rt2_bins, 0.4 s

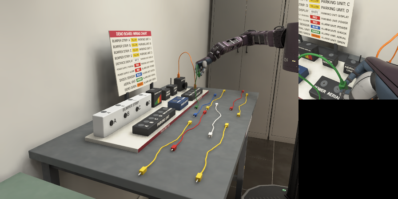R 469 -317 156, 26 48 -84, 87 -50 -2, 2, tips 12 28 104, 13 48 105, 6 37 53, -9 37 47, -18 35 43. Base. Camera 858 1140 396, -6 -96 -26, -100 6 -1

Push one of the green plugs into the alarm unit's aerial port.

0 171 127 104 172 100 123 255 128 128 128 128 128 128 128 128 128 128 128 128 128 128 128 128 128 128
